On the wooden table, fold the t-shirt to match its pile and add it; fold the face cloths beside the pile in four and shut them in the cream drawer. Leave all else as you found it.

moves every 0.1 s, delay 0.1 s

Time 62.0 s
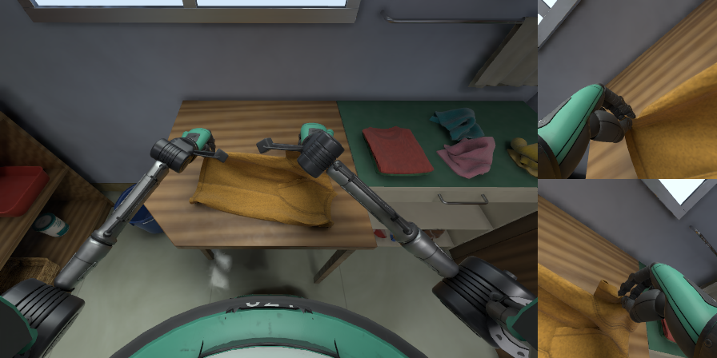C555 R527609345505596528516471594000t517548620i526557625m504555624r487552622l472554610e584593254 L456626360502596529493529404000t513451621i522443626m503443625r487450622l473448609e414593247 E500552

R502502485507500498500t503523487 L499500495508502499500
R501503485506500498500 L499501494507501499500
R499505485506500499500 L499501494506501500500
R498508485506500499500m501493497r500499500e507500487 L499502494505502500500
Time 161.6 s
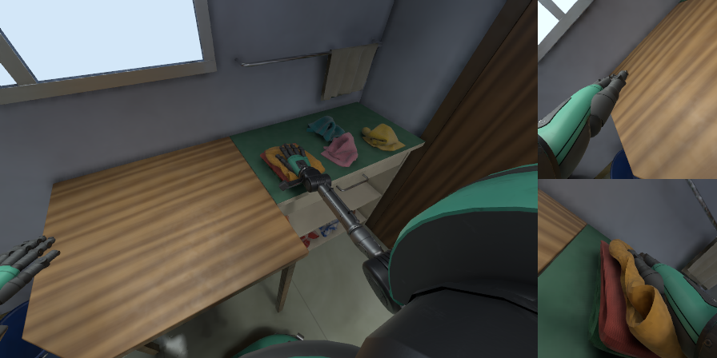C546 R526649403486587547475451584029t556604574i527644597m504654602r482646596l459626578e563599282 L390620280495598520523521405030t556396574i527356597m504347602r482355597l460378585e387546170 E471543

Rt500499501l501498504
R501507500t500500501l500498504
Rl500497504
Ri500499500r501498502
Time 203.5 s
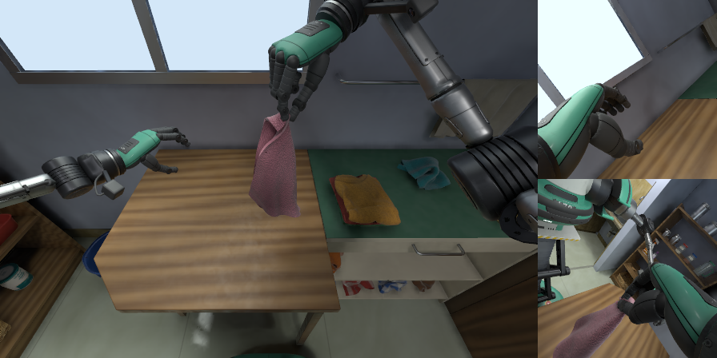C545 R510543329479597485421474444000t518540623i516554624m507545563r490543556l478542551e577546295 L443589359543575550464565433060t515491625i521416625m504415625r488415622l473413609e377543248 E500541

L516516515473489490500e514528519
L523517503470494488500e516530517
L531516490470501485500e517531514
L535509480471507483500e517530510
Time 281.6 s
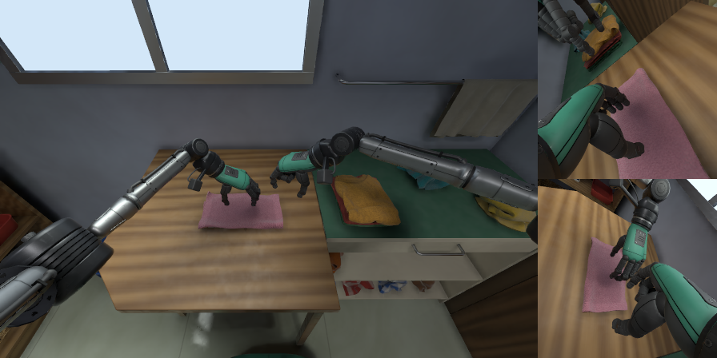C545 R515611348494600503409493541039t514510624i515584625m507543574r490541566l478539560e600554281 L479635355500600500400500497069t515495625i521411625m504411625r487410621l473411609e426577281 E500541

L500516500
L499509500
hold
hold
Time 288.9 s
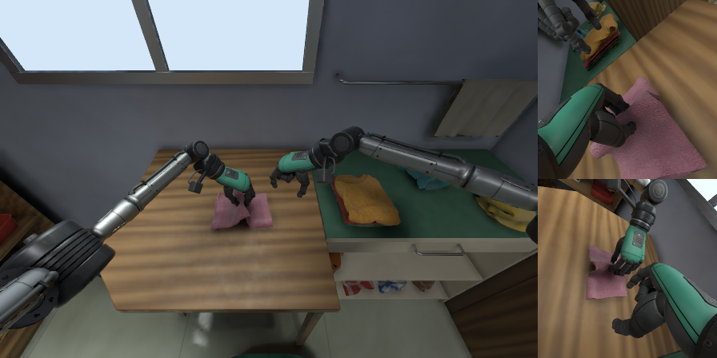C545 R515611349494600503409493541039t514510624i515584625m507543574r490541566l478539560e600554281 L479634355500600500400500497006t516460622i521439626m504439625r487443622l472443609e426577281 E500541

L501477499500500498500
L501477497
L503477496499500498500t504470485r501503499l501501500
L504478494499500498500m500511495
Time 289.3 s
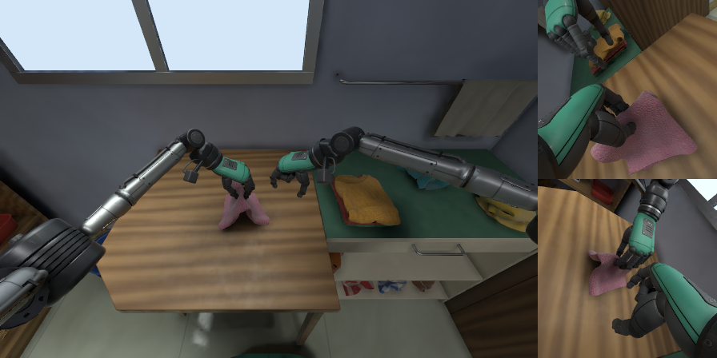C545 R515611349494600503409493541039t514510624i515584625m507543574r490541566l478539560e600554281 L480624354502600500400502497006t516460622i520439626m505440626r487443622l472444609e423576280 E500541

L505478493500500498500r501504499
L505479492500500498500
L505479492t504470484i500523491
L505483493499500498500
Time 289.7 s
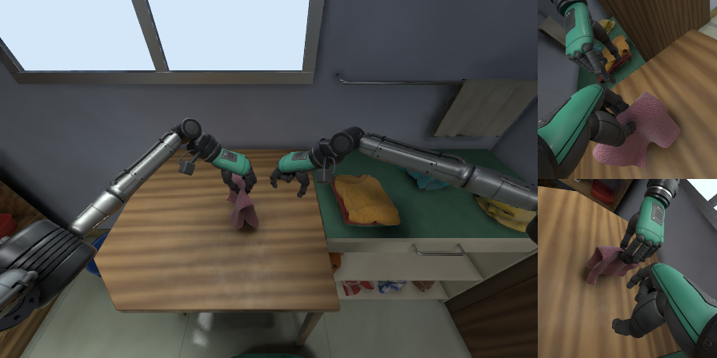C545 R515611349494600503409493541039t514510624i515584625m507543574r490541566l478539560e600554281 L482615351505600500400505497006t516460623i520439626m504440626r487444622l473444609e420576280 E500541

L504488495l500501500
L502494497
Lt503469484
hold
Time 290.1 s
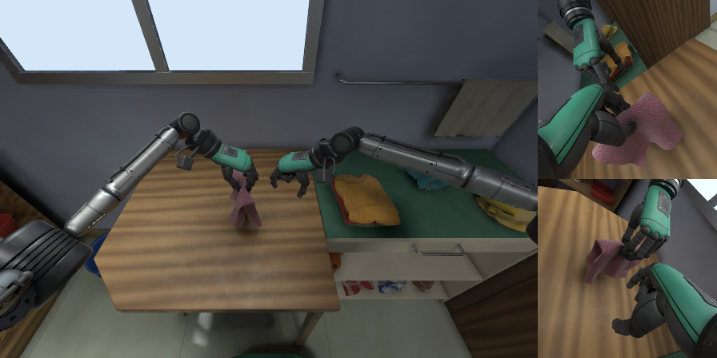C545 R515611349494600503409493541039t514510624i515584625m507543574r490541566l478539560e600554281 L483611350506600499400506497006t517460623i522439626m504440626r487444622l473445609e419575279 E500541

hold
Lm501512495r500504499
hold
hold
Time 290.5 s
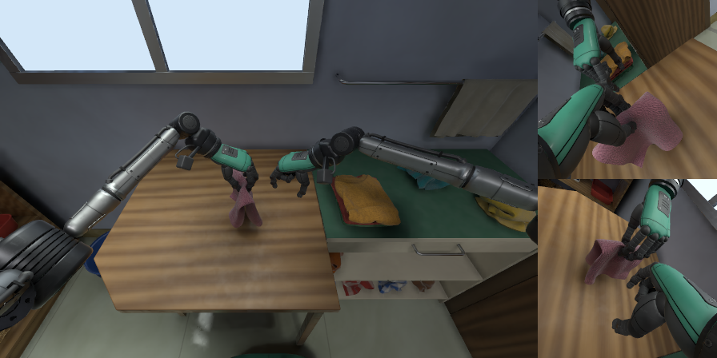C545 R515611349494600503409493541039t514510624i515584625m507543574r490541566l478539560e600554281 L483611350506600499400506497006t517460623i522439626m505440626r487444623l473445609e419575279 E500541

hold
hold
hold
hold
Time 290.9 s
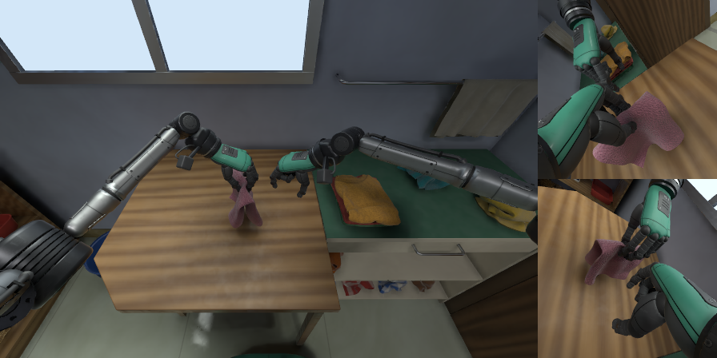C545 R515611349494600503409493541039t514510624i515584625m507543574r490541566l478539560e600554281 L483611350506600499400506497006t517460623i522439626m505440626r487444623l473445609e419575279 E500541

hold
hold
hold
hold
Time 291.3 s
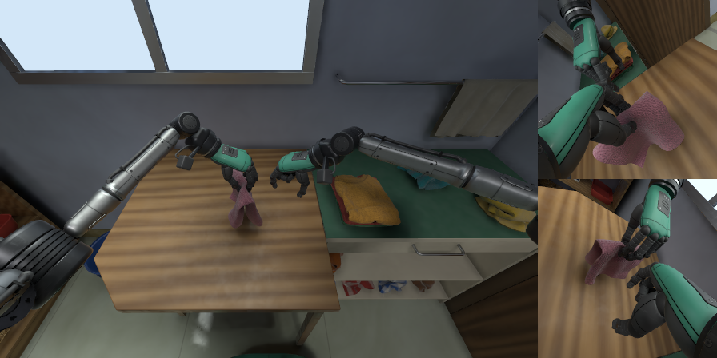C545 R515611349494600503409493541039t514510624i515584625m507543574r490541566l478539560e600554281 L483611350506600499400506497006t517460623i522439626m505440626r487444623l473445609e419575279 E500541

hold
hold
hold
L499505498501500498500
L498510497501500496500
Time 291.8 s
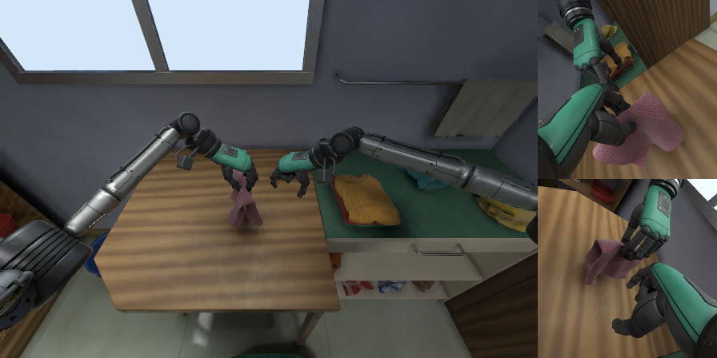C545 R515611349494600503409493541039t514510624i515584625m507543574r490541566l478539560e600554281 L483611350506600499400506497006t517460623i522439626m505440626r487444623l473445609e419575279 E500541

L497514496500500495500
L496515496501500494500
L493514496501500494500i498524490
L490512496500500495500
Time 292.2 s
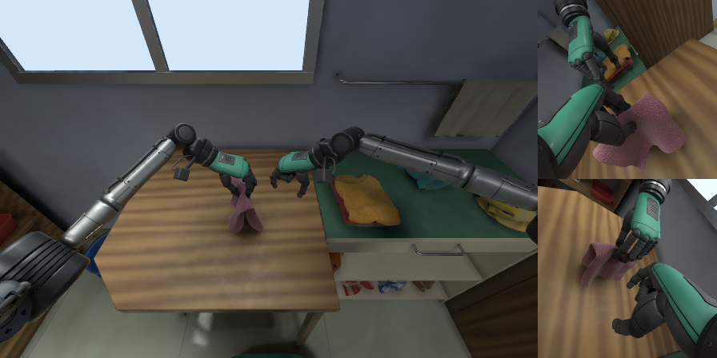C545 R515611349494600503409493541039t514510624i515584625m507543574r490541566l478539560e600554281 L482616348513599500401513498006t517460623i522439626m505440626r487444623l473445609e418579276 E500541

L486510496500500495500l500501500e490503491
L482508496500500495500t499467483i489519492m499512494
L480507496500500495500r500503499
L478507496500500495500i491521491
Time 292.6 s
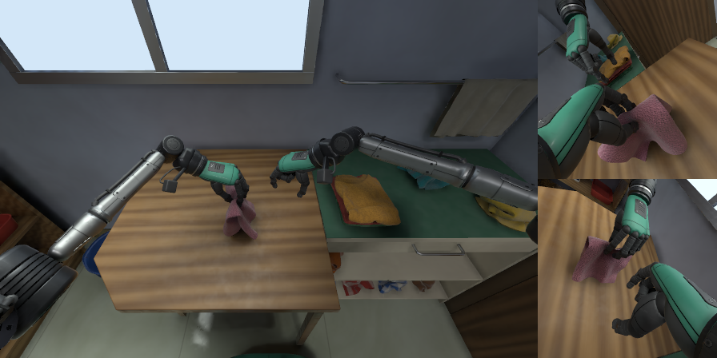C545 R515611349494600503409493541039t514510624i515584625m507543574r490541566l478539560e600554281 L477620347521598501402521498005t519461623i528441626m505441626r487446622l473446609e414581271 E500541

L478507497500500495500i497524490
L478508497500500495500
L479508497500500495500
L481509496500500495500
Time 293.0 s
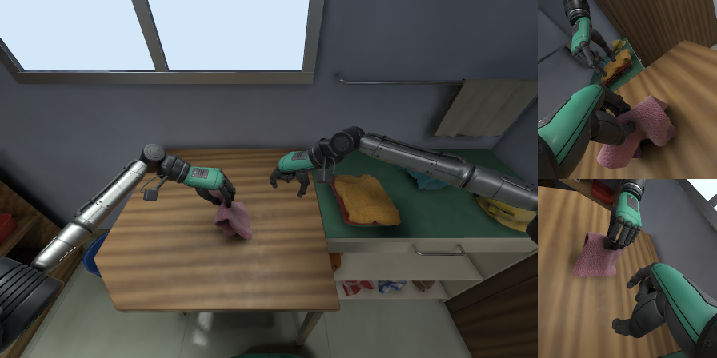C545 R515610349494600503409493541039t514510624i515584625m507543574r490541566l478539560e600554281 L468624345528596501404528498005t516460623i522439627m503441625r487447622l473446609e410582267 E500541

L482509497500500495500
L482509497500500495500m501512495
L482509497500500496500
L482510497500500496500l500501500
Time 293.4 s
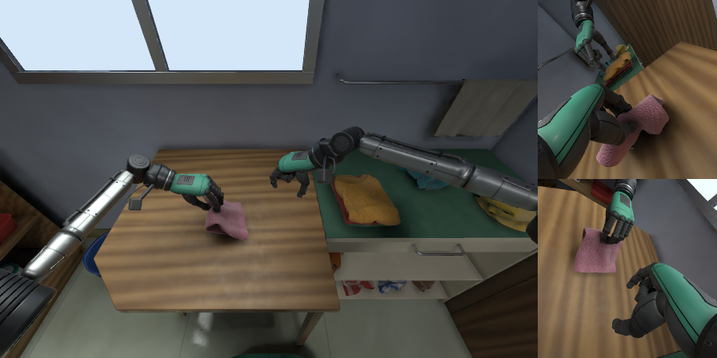C545 R515610349494600503409493541039t514510624i515584625m507543574r490541566l478539560e600554281 L460627344536593501407536498005t517459623i523439627m503441626r487447622l473446609e409583265 E500541

L483510497500500495500t503468483r501502500
L483510497500500495500
L483509497500500496500r501503499
L483509497500500496500
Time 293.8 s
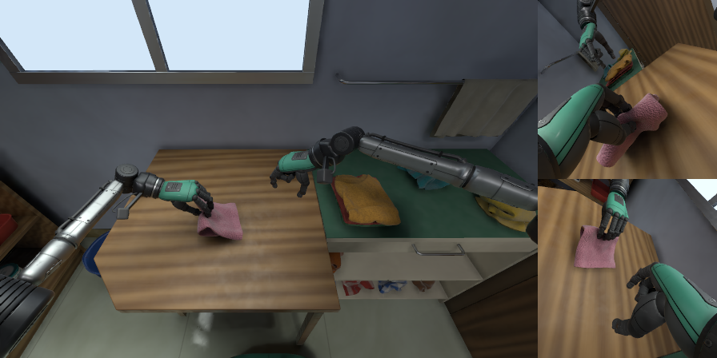C545 R515610349494600503409493541039t514510624i515584625m507543574r490541566l478539560e600554281 L452632343542591501409542498005t517459623i523439627m503441626r487447623l473447609e409583264 E500541

L482509497500500495500
L482509498500500496500
L482509498500500496500
L483508497500500496500
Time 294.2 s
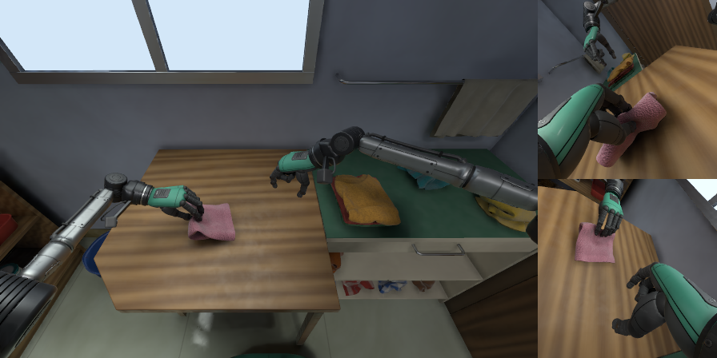C545 R515610349494600503409493541039t514510624i515584625m507543574r490541566l478539560e600554281 L445636342548588502412548498004t517459623i523439627m503441626r487447622l473447609e409583265 E500541

L486506498500500497500i497525489
L490505499500500498500m502513494
L495502499
L498501499
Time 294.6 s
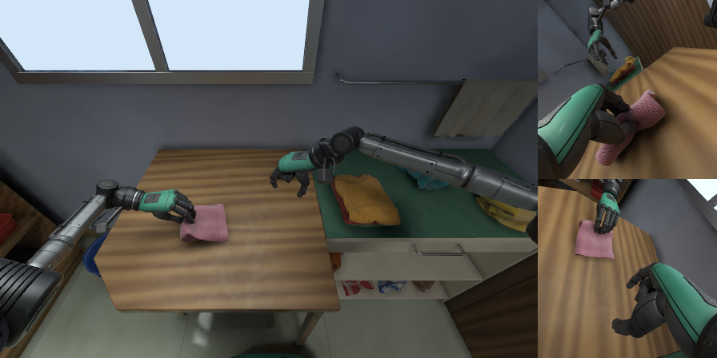C545 R515610349494600503409493541039t514510624i515584625m507543574r490541566l478539560e600554281 L439639341553585502415553498004t515458623i519438627m503441626r487447622l473447609e411581269 E500541

hold
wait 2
Lt504469484
Lt503479490i502518493m501507496r500497500l499496501
Lt501500498i502504497m501497498r500489500l499489501
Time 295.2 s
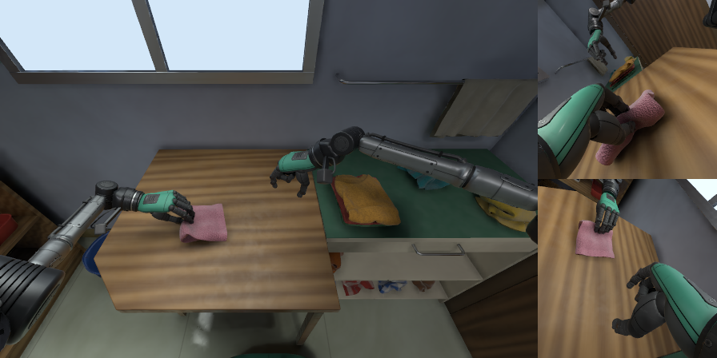C545 R515611349494600503409493541039t514510624i515584625m507543574r490541566l478539560e600554281 L438639341553585502415553498004t515459623i519438627m503441626r487447622l473447609e411581269 E500541

Lt499515501i502494498m501490499r500485499l500487500
Lt498518501i500493498m501491499r500488499l501486499
Lt498517501i500492499m500492500r500492499l500491499
Lt499508501i500496501m500497501l500494500
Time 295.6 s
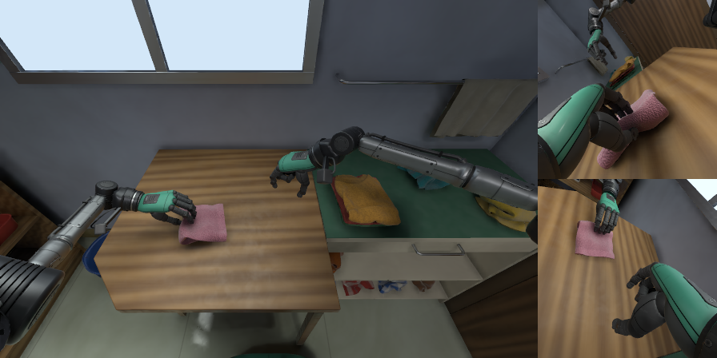C545 R515611349494600503409493541039t514510624i515584625m507543574r490541566l478539560e600554281 L438639341553585502415553498026t515473624i521433625m504432625r487432621l472432609e411581269 E500541

Lt500501501
Lm500501500
Li500501500
hold
Lt500499500
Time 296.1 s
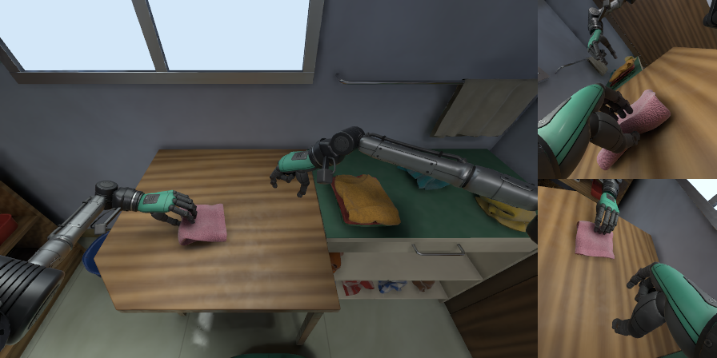C545 R515610349494600503409493541039t514510624i515584625m507543574r490541566l478539560e600554281 L438639341553585502415553498031t515476625i521430626m504430625r487430621l472428610e411581269 E500541

hold
L499499500t500501500i500499500m500499500r500499500l500498500
L495499500
L489498500500500502500i500498500m500498500r500498500
L484496500500500503500t500503500i500497500m500497500r500497500l500497500
L482495500500500504500t500501500i500498500m500498500r500498500l500499500
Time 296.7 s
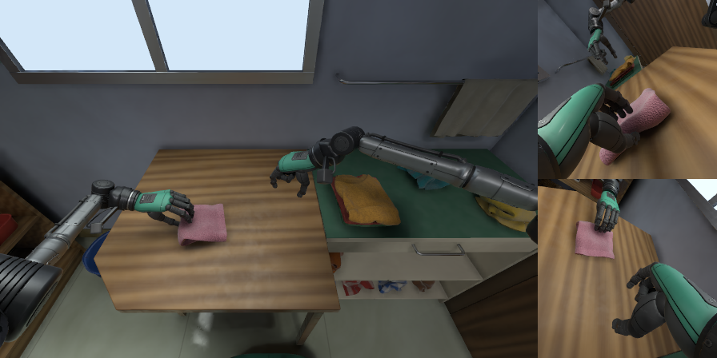C545 R515611349494600503409493541039t514510624i515584625m507543574r490541566l478539560e600554281 L435638341551586502414551498034t515477625i521429626m504429625r487428621l472426610e411580270 E500541

L483493499500501506500t500505500i500495500m500495500r500495500l500495500
L486489500499501508500t500502500i500499500m500499500r500499500l501499500
L488485500499500510500t500507500i500494500m500494500r500494500l501494500
L491483500500500510500t500501500i500499500m500499500r500499500l500499500e481494487
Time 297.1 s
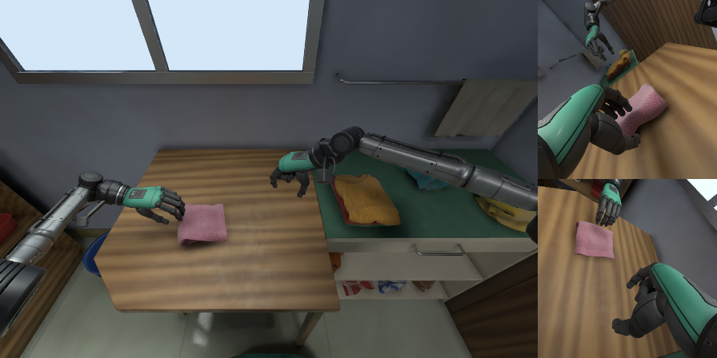C545 R515611349494600503409493541039t514510624i515584625m507543574r490541566l478539560e600554281 L428635341542591501409542498041t515481625i521425626m504425625r487425621l472423610e407578269 E500541

L493484499500500508500t500506500i500494500m500494500r500494500l500494500e484494490
L496487500500500506500t501505500i500495500r500495500
L498493500m500496500
L500497500500500501500
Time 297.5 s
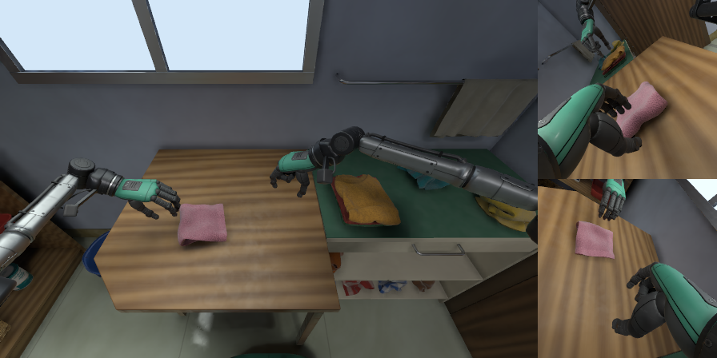C545 R515610349494600503409493541039t514510624i515584625m507543574r490541566l478539560e600554281 L425629341532595501405532498053t515487625i521419626m504419625r487418621l472417610e401576264 E500541

hold
hold
hold
R500499500 L500499500
Re501503501 Le497505498
